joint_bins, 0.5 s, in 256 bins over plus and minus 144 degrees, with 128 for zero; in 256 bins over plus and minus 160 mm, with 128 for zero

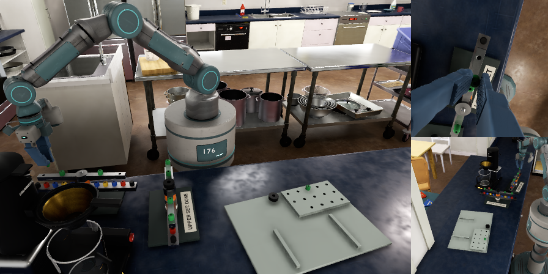R joints 73 45 76 0 60 -144, 226 -628 181, 0 1 -100, -95 32 0, 13. Torso joints 316. Base. Camera 1120 -377 720, -81 29 -52, 34 94 -1

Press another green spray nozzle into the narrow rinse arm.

129 131 124 128 129 127 0 128 128 128 128
